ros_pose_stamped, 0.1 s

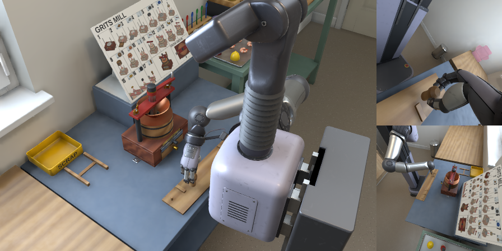R 277 -201 830, 0 -1 -100, -8 100 -1, 23, tips 12 21 105, 20 56 105, 5 56 105, -8 34 51. Base. Camera -55 506 1795, 32 -65 -69, -90 -44 -1
pose: {position: {x: 0.2770, y: -0.2006, z: 0.8295}, orientation: {x: -0.042, y: 0.999, z: -0.005, w: 0.002}}
gripper: {position: 0.0231}
thumb: {thumb_x: 0.0120, thumb_y: 0.0206, thumb_z: 0.1045}
index: {index_x: 0.0204, index_y: 0.0564, index_z: 0.1052}
middle: {middle_x: 0.0055, middle_y: 0.0562, middle_z: 0.1049}
ring: {ring_x: -0.0084, ring_y: 0.0338, ring_z: 0.0506}
base: {forward: 0.0000, left: 0.0000, turn_left: 0.000}

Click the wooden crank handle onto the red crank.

pose: {position: {x: 0.2770, y: -0.2003, z: 0.8373}, orientation: {x: -0.042, y: 0.999, z: -0.005, w: 0.001}}
gripper: {position: 0.0081}
thumb: {thumb_x: 0.0136, thumb_y: 0.0378, thumb_z: 0.0999}
index: {index_x: 0.0190, index_y: 0.0471, index_z: 0.1025}
middle: {middle_x: 0.0051, middle_y: 0.0477, middle_z: 0.1015}
ring: {ring_x: -0.0084, ring_y: 0.0338, ring_z: 0.0496}
